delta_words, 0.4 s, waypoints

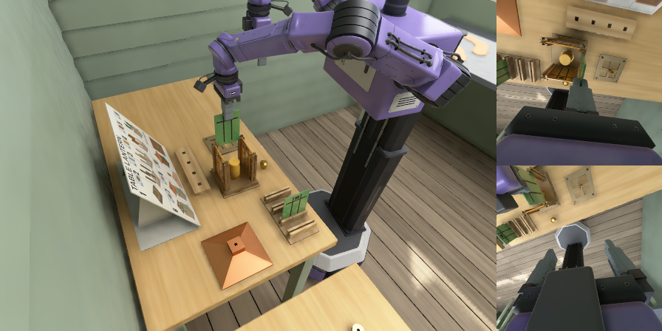R 37 417 907, 0 100 0, -30 0 95, 94. L -54 548 753, 0 100 0, -44 0 90, 2. Base. Camera 806, 2 72 69, 100 -2 0

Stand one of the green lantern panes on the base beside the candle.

R near 1 L right 1 down 89 near 1 tipaway 0 close 2 B501500500
